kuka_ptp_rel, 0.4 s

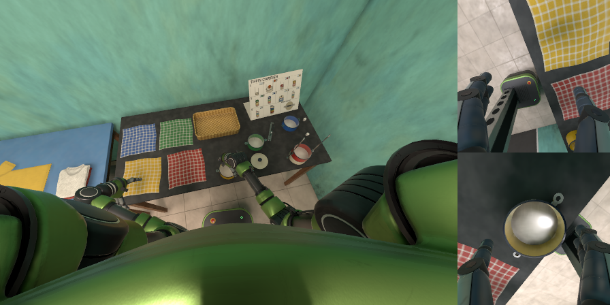R joints -25 -7 91 15 -46 156, 432 -36 84, 0 0 -100, -74 -67 0, 126, tips 0 -75 145, 12 74 147, -12 74 147. L joints 61 -10 114 40 -95 105, 299 472 204, 0 0 -100, 94 -35 0, 126, tips 0 75 145, 12 -74 147, -12 -74 147. Torso joints 818. Base. Camera 93 -5 1002, 43 -5 -90, -11 -99 0

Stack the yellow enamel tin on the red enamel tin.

R: PTP_REL {A1 0.09, A2 0.10, A3 -0.70, A4 0.26, A5 0.56, A6 -0.38}
